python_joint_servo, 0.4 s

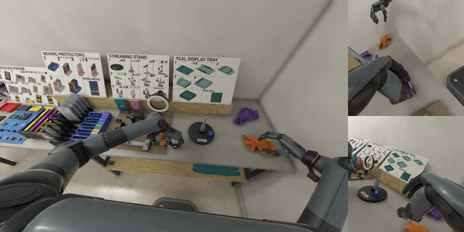R joints -11 14 41 113 84 -83 -42, 430 -404 182, 32 50 -81, 82 28 49, 36, tips 17 20 124, 26 73 125, 6 73 125, -15 73 121. L joints 32 40 -55 98 83 -58 -45, 451 34 42, -14 -5 -99, 1 100 -5, 20, tips 17 -28 123, 25 -64 125, 6 -65 125, -14 -43 56. Torso joints 758. Head 6 50. Camera 127 8 709, 64 7 -77, 10 -99 0
right.servo_j([-0.198, 0.241, 0.722, 1.975, 1.460, -1.451, -0.741])
right.gripper.move(0.036)
right.move_thumb(0.017, 0.020, 0.124)
right.move_index(0.026, 0.073, 0.125)
right.move_middle(0.006, 0.073, 0.125)
right.move_ring(-0.015, 0.073, 0.121)
left.servo_j([0.559, 0.703, -0.968, 1.711, 1.440, -1.010, -0.793])
left.gripper.move(0.020)
left.move_thumb(0.017, -0.028, 0.123)
left.move_index(0.025, -0.064, 0.125)
left.move_middle(0.006, -0.065, 0.125)
left.move_ring(-0.014, -0.043, 0.056)
torso.move(0.758)
head.move(0.102, 0.873)

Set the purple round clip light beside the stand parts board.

right.move_thumb(0.017, 0.021, 0.124)
left.servo_j([0.559, 0.709, -0.964, 1.720, 1.441, -1.013, -0.788])
left.gripper.move(0.026)
left.move_thumb(0.017, -0.024, 0.123)
left.move_index(0.025, -0.068, 0.125)
left.move_middle(0.006, -0.068, 0.125)
